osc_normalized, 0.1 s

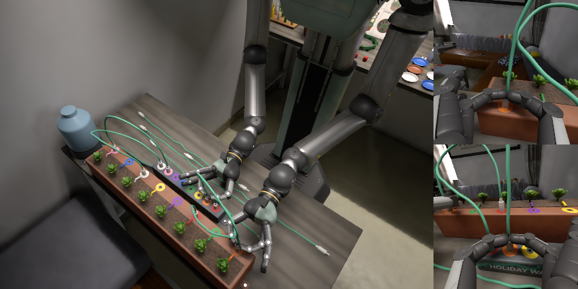R 640 15 70, 98 15 -13, 15 -99 0, 1, tips 0 -5 129, 23 104 128, 0 14 130, -23 103 129. L 717 185 114, 98 8 -16, 8 -100 1, 0, tips 0 10 129, 23 -78 145, 0 -6 132, -23 -79 145. Base. Camera 967 321 855, -49 -41 -76, -64 77 0

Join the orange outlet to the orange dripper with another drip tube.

[0.009, 0.005, 0.031, 0.000, 0.000, 0.000, 1.00, 0.000, 0.000, 0.000, 0.000, 0.000, 0.000, 0.000, 0.000, 0.000, 0.000, 0.000, 0.000, 0.009, 0.000, 0.028, 0.000, 0.000, 0.000, 1.00, 0.000, 0.000, 0.000, 0.000, 0.000, 0.000, 0.000, 0.000, 0.000, 0.000, 0.000, 0.000, 0.000, 0.000, 0.000]
